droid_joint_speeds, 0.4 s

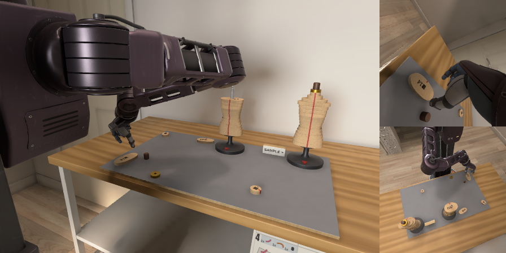R joints 87 26 -113 132 29 -57 44, 370 55 73, 34 -7 -94, 23 97 1, 34, tips 13 8 105, 13 72 106, 5 37 63, -8 34 56, -18 33 50. Torso joints 661. Base. Camera -207 -421 360, 87 37 -31, 39 -92 -1

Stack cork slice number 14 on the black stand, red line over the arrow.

[-0.14, -0.04, -0.05, -0.08, -0.14, -0.01, 0.00, 0.58, 0.000, 0.000, 0.000, 0.000, 0.000, 0.000, 0.000, 0.000, 0.000, 0.000, 0.000, 0.000, 0.000, 0.000, 0.000, 0.001, 0.000, 0.000, 0.000]
